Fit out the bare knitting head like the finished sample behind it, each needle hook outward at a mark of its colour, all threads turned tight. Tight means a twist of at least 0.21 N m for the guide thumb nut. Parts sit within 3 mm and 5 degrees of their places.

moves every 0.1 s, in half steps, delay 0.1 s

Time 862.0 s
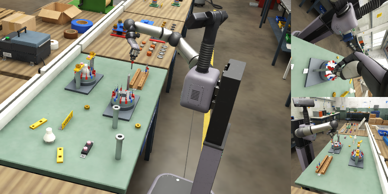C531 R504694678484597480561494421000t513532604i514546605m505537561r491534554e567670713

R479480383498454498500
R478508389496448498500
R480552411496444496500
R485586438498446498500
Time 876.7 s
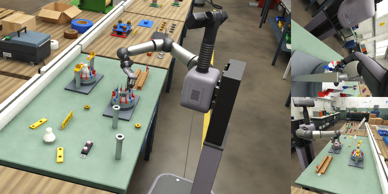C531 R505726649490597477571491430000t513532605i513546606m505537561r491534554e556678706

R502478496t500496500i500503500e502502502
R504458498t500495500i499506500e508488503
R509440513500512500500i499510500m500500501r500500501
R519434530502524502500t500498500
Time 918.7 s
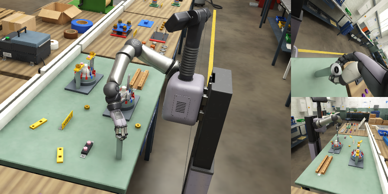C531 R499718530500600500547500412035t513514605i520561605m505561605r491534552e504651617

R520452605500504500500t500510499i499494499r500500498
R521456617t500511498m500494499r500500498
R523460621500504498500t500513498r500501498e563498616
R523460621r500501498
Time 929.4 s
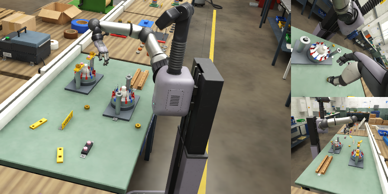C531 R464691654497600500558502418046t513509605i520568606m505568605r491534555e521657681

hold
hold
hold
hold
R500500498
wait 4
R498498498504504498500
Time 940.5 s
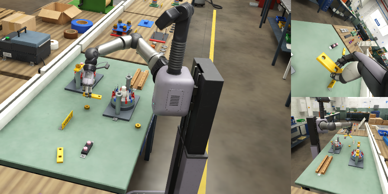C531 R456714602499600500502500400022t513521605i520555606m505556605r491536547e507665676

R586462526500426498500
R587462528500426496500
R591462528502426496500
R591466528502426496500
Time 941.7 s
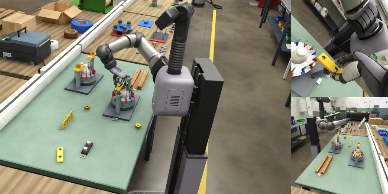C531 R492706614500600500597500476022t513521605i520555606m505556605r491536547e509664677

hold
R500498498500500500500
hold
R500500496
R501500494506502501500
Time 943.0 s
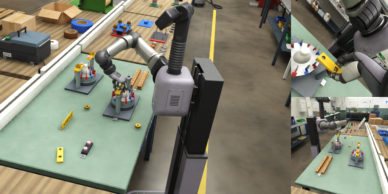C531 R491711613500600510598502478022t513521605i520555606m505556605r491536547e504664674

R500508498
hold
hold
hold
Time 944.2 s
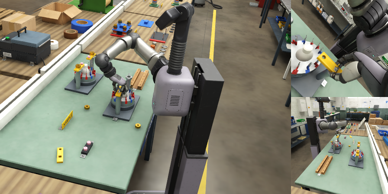C531 R492714613500599510599502485021t513522604i520555606m505556605r491536547e503664673

Rt501509498i499493498m500497499
Rt500503500i500498500m500499500
Rt500499500i500501500m500501500
Rt500498500i500502500m500502500
R500500498t500497500i500503500m500503500
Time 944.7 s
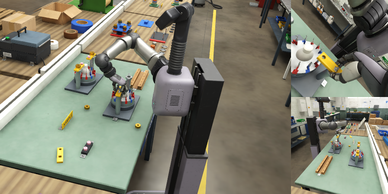C531 R491714613500599510599502485023t513521605i520557606m505557605r491536547e503664673

Rt500495500i500504500m500504500
Ri500506499m500504500r500499504
Ri500504499r500498505
Rr500498506
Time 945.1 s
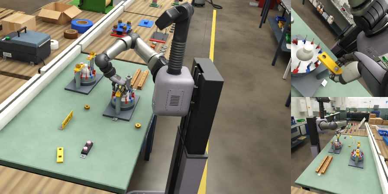C531 R491714613500599510599502485032t513517605i520561606m505561605r492535548e503664673

Rt499500500i499500500r500499505
hold
hold
hold
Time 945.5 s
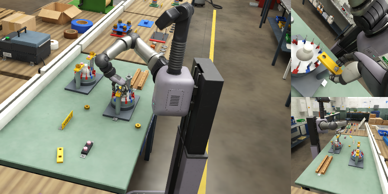C531 R491714613500599510599502485035t513516605i520563605m505562605r492533554e503664673

R500498498
R500496498
R500484498
R500468498
R502446498
R502428498
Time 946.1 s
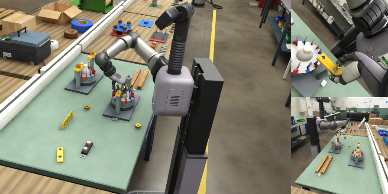C531 R491711613500599510599502485034t512516605i519563605m505562605r492533555e503663673

R502416498
R500414498
R500428496
R500450496
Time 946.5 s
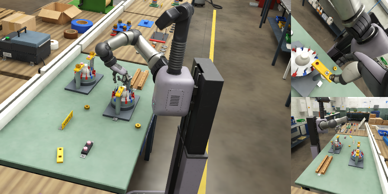C531 R491697613499599510599502485034t512516605i519563605m505562605r492533555e504658672

R500472498
hold
hold
hold
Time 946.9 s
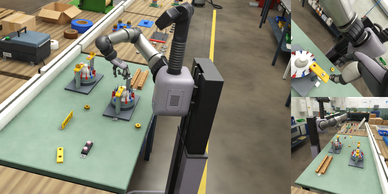C531 R491690613500599510599502485034t512516605i519563605m505562605r492533555e505656671

hold
hold
R500500496
R500502496
hold
R500500498
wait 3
R496498496502504502500
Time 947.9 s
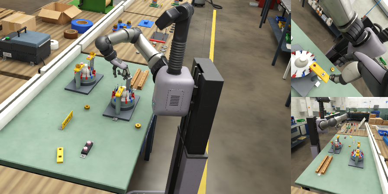C531 R491691613500599510599502485034t512516605i519563605m505562605r492533555e504656671

R489500491508512505500e491502493
R480500484515522508500e483498486
R470502479521530512500e478494479
R461500471526540517500e475486473
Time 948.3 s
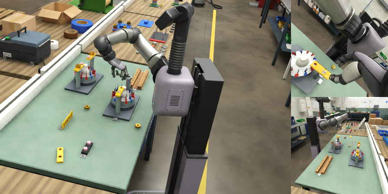C531 R489691612498599517597506477034t512516605i519563605m505562605r492533555e503656670

R453500467530548521500e472482467
R446502458531558526500e466480458
R439502449533566528500e465480452
R434502440533574532500e462478443
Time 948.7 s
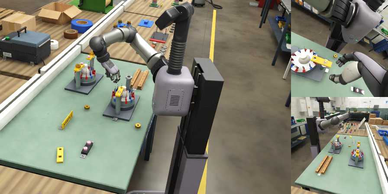C531 R479691606493593536583526450034t512516605i519563605m505562605r492533555e498653664

R431502432532580536500e461478435
R430504422528586539500e462478429
R429504412524590541500e464480424
R428504403517594544500e467482418
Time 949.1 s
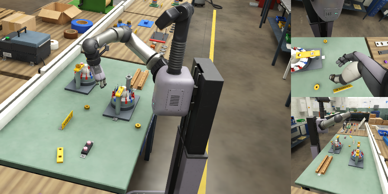C531 R467691594498582557541553425034t512516605i519563605m505562605r492533555e491649652

R429506395509594545500e469486414
R430506388501594546500e474488413
R433504382495592546500e478492409
R437502380487588545500e484494410
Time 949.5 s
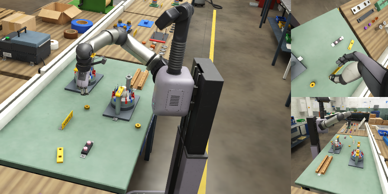C531 R454693575511580559478560423034t512516605i519563605m505562605r492533555e485646636

R441500379479584544500e490496412
R447498379473578541500e493500417
R455496382469570539500e497502419
R462494387468562535500e501504424
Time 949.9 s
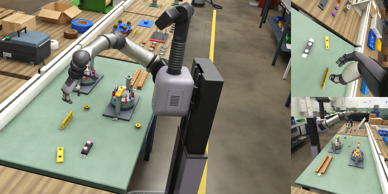C531 R443693553516590541428539442034t512516605i519563605m505562605r492533555e482645620

R469492396466554530500e504506432
R474490405467548526500e507506438
R481490417467540522500e508506449
R486490430472532519500e507506456
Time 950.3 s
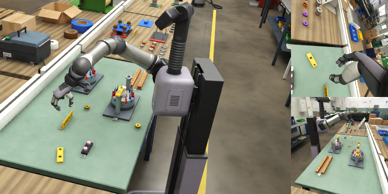C531 R437692533508598517407514466034t512516605i519563605m505562605r492533555e483646606

R490492445476524515500e506506466
R495492457481518512500
R499496474487512507500
R500496486
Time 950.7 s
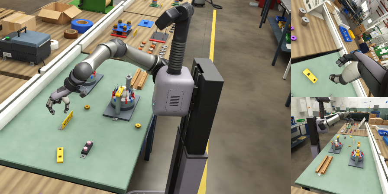C531 R435691523501600502402501479034t512516605i519563605m505562605r492533555e484647599

R501498494498502502500
hold
hold
hold
hold
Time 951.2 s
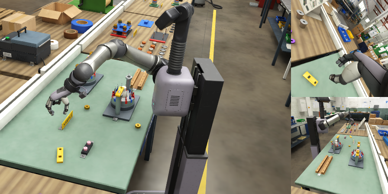C531 R435691522500600500402500481034t512516605i519563605m505562605r492533555e484647598

R502498502
R504498502
R504498502
hold
R502498500
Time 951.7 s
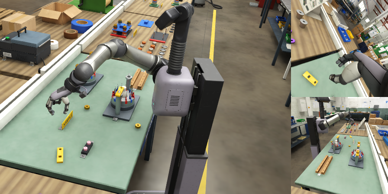C531 R435691522500600500402500481034t512516605i519563605m505562605r492533555e484647598

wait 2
R502516500t500497500i500503500m500503500
R502538500
R502570500
R500594500e482538502
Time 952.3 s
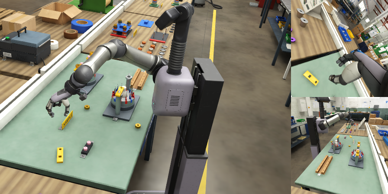C531 R435695522500600500402500481039t512514605i519565605m505565605r492533555e484648598

R502612498e480548500
R502618498e482552496
R502620498e487550490
R504620500e487554489
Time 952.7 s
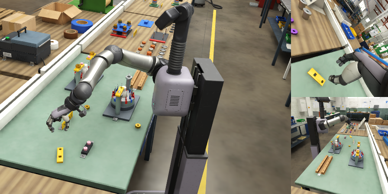C531 R435715522500600500402500481040t512513605i519566605m506565605r492533555e481655598

R502618500e489558487
R502612500
R502590500
R502564500
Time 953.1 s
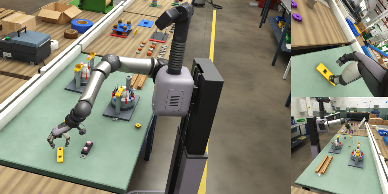C531 R435737522500600500402500481040t512513605i519566605m506565605r492533555e479666596

R502534500
hold
hold
hold
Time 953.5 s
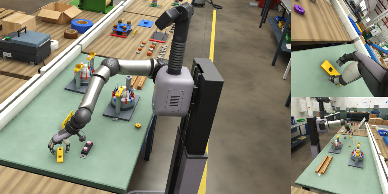C531 R435743522500600500402500481040t512513605i519566605m506565605r492533555e479670594

R501510494500498500500
R501522492
R501530492500498500500
R500528496
R502518498
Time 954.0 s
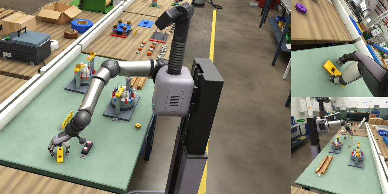C531 R435747521500600500402500480040t512513605i519566605m506565605r492533555e479672592

R502508500
hold
hold
hold
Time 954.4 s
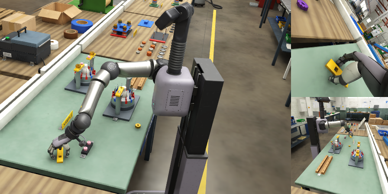C531 R435749521500600500402500480040t512513605i519566605m506565605r492533555e479674592

Rt500506500i500495500m500495500
hold
Rt500506500i500495500
Rt500505500i500495500m500495500
Rt500505500i500495500m500495500
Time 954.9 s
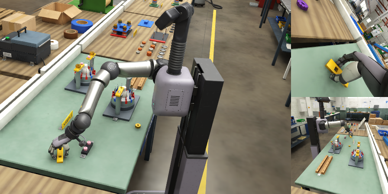C531 R435749521500600500402500480029t512519605i519561605m505561605r492533555e479674592

Rt500505500i500495500
Rt500501500i500495500m500495500
Rt500504499i500499500m500499500
Rt501508498i500497499m500497499r500500499
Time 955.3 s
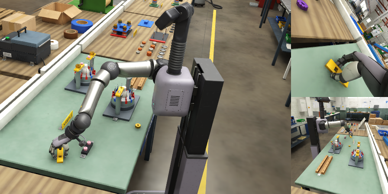C531 R435749521500600500402500480023t512520605i520556606m506556606r492533555e479674592

Rt501514496i500496498m500496498r500500497
R502490500
R502476500t501513497i499494499m499494498
R500454500t501512497i499493499r500500498e497482512
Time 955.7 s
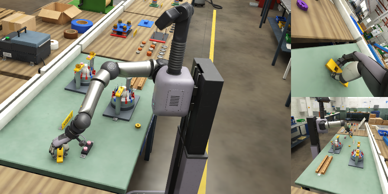C531 R435748521500600500402500480022t513523604i520557605m506557605r492534552e479673592

R500436498r500500498
R502432500r500500498
R502440500
R502458500r500501498
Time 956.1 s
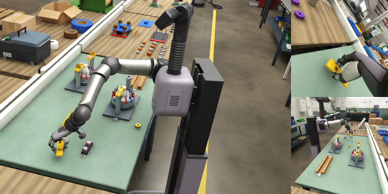C531 R435738521500600500402500480021t513523604i520557606m505557605r492534550e479668594

hold
hold
Rr500501498
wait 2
B498498500
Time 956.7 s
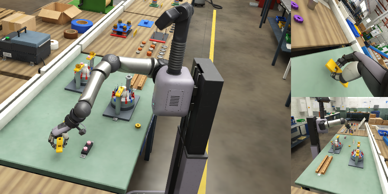C531 R435734521500600500402500480021t513523604i520557606m505557605r492535548e479665595

B491493500
B482486500
B473478501
B466471501
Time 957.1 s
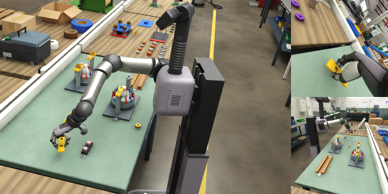C531 R438735524501600500402501480021t513523604i520557606m505557605r491535547e483665598

B460466501
B455462500
B452460500
B451459501
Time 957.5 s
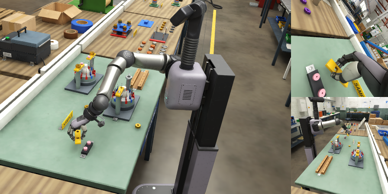C531 R454734540500600500402500479021t513523604i520557606m505557605r492535547e498665614

B452460501
B455462501
B459466501
B465471501
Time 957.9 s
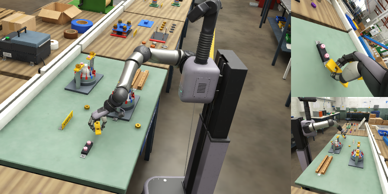C531 R474734560500600500402500479021t513523604i520557606m505557605r492535547e518665633

B473477500
B481484500
B490491500
hold
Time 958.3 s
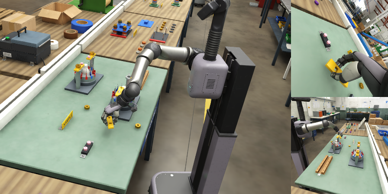C531 R486734571500600500402500479021t513523604i520557606m505557605r492535547e529665645

hold
hold
hold
hold
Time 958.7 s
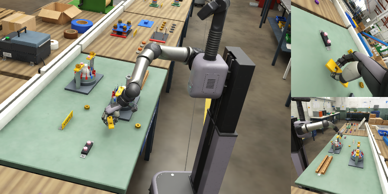C531 R486734571500600500402500479021t513523604i520557606m505557605r492535547e530665646

R504478500500490500500
R502458500500478500500
R502428502500458500500
R503408506500442500500
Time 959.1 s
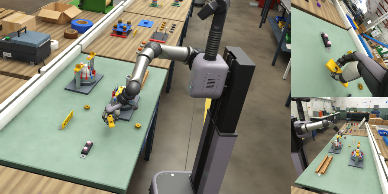C531 R486731572500600500404500473021t513523604i520557606m505557605r492535547e530664647

R504400517500430500500e492472576
R507406529500426500500e491486583
R509420545500424500500e490500589
R511432560500424500500e492510592
